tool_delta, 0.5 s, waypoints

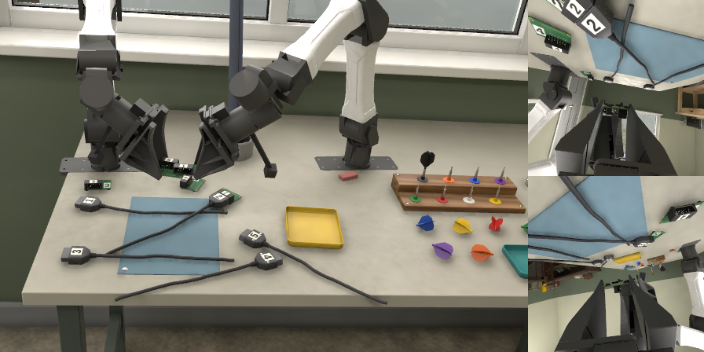R -155 595 1066, 82 55 -16, 21 -2 98, 41. L -78 592 1072, -83 56 -8, 8 -1 -100, 41. Camera 1500, 4 49 87, 100 -8 0

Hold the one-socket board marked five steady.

R498491497495499494490 L497508500505499504488
